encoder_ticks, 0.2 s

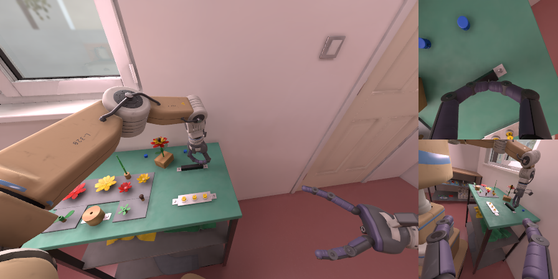R joints 38 49 -25 100 -71 38 115, 357 -155 168, -8 97 -21, 97 12 19, 126, tips 0 -74 146, 0 74 147. L joints 101 13 -122 54 -65 20 -134, 538 247 32, 9 0 -100, 1 -100 0, 0, tips 0 8 130, 0 -6 131. Torso joints 407. Base. Camera 113 30 530, 75 29 -60, 36 -93 0
2481,2607,1762,3187,1238,2480,3361,126,0,-74,146,0,74,147,3198,2191,661,2664,1305,2279,519,0,0,8,130,0,-6,131,407,0,0,2048

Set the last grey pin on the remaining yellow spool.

2481,2607,1762,3187,1238,2480,3361,126,0,-74,146,0,74,147,3208,2192,664,2670,1297,2282,521,0,0,4,127,0,1,127,407,0,0,2048
